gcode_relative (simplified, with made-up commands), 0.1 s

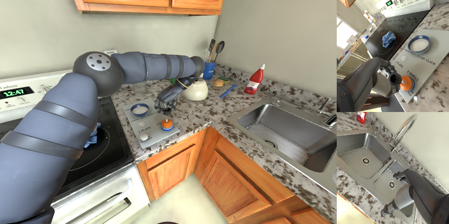R 253 -561 192, 0 0 -100, 71 -71 0, 96, tips 15 -12 123, 21 106 124, 4 106 125, -13 107 122, -28 104 102. L 555 43 122, 0 0 -100, 27 -96 0, 34, tips 15 -21 124, 24 -70 125, 5 -70 125, -10 -42 56, -22 -42 51. Base. Head 4 39. Camera 135 6 447, 78 5 -63, 7 -100 0

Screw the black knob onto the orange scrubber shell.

T2 G91 G1 X-0.4 Y-0.6 Z-8.5 A0.0 B0.0 C0.0 S19.1
